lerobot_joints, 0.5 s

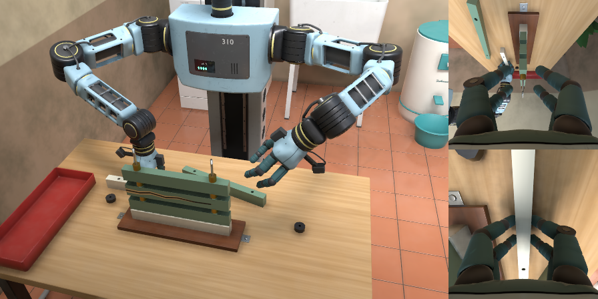R joints 91 41 -112 112 -97 70 71, 413 -135 29, 0 0 -100, -100 0 0, 15, tips 19 -15 130, 19 16 131, -19 16 130, -19 -16 130. L joints 103 59 -99 84 -45 75 20, 523 209 241, 0 -67 -74, 100 0 0, 37, tips 19 27 131, 19 -26 131, -19 -26 131, -19 26 131. Torso joints 632. Base. Camera 1229 346 839, -77 -23 -60, -26 96 -4
{"right_j1.pos": 91.4, "right_j2.pos": 41.4, "right_j3.pos": -111.6, "right_j4.pos": 111.7, "right_j5.pos": -96.7, "right_j6.pos": 70.3, "right_j7.pos": 71.1, "right_grip.pos": 14, "right_thumb_x.pos": 18.9, "right_thumb_y.pos": -15.4, "right_thumb_z.pos": 130.1, "right_index_x.pos": 18.6, "right_index_y.pos": 16.2, "right_index_z.pos": 130.5, "right_middle_x.pos": -18.6, "right_middle_y.pos": 16.1, "right_middle_z.pos": 130.1, "right_ring_x.pos": -18.6, "right_ring_y.pos": -15.7, "right_ring_z.pos": 130.0, "left_j1.pos": 102.7, "left_j2.pos": 58.9, "left_j3.pos": -99.4, "left_j4.pos": 83.9, "left_j5.pos": -44.9, "left_j6.pos": 75.5, "left_j7.pos": 20.3, "left_grip.pos": 33, "left_thumb_x.pos": 18.6, "left_thumb_y.pos": 26.5, "left_thumb_z.pos": 130.8, "left_index_x.pos": 18.6, "left_index_y.pos": -26.2, "left_index_z.pos": 130.9, "left_middle_x.pos": -18.6, "left_middle_y.pos": -25.9, "left_middle_z.pos": 130.6, "left_ring_x.pos": -18.6, "left_ring_y.pos": 26.1, "left_ring_z.pos": 130.9, "t1.pos": 631.9, "forward.pos": 0.0, "left.pos": 0.0, "turn_left.pos": 0.0}

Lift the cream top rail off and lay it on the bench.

{"right_j1.pos": 92.1, "right_j2.pos": 41.9, "right_j3.pos": -111.1, "right_j4.pos": 112.3, "right_j5.pos": -96.0, "right_j6.pos": 71.0, "right_j7.pos": 70.9, "right_grip.pos": 23, "right_thumb_x.pos": 19.0, "right_thumb_y.pos": -22.7, "right_thumb_z.pos": 130.3, "right_index_x.pos": 18.6, "right_index_y.pos": 23.5, "right_index_z.pos": 130.7, "right_middle_x.pos": -18.6, "right_middle_y.pos": 23.3, "right_middle_z.pos": 130.2, "right_ring_x.pos": -18.6, "right_ring_y.pos": -22.9, "right_ring_z.pos": 130.1, "left_j1.pos": 102.1, "left_j2.pos": 52.2, "left_j3.pos": -98.9, "left_j4.pos": 88.2, "left_j5.pos": -46.8, "left_j6.pos": 67.9, "left_j7.pos": 28.7, "left_grip.pos": 32, "left_thumb_x.pos": 18.6, "left_thumb_y.pos": 27.0, "left_thumb_z.pos": 130.8, "left_index_x.pos": 18.6, "left_index_y.pos": -26.3, "left_index_z.pos": 131.0, "left_middle_x.pos": -18.6, "left_middle_y.pos": -26.6, "left_middle_z.pos": 130.7, "left_ring_x.pos": -18.6, "left_ring_y.pos": 26.3, "left_ring_z.pos": 130.9, "t1.pos": 631.7, "forward.pos": -0.2, "left.pos": 0.0, "turn_left.pos": 0.0}
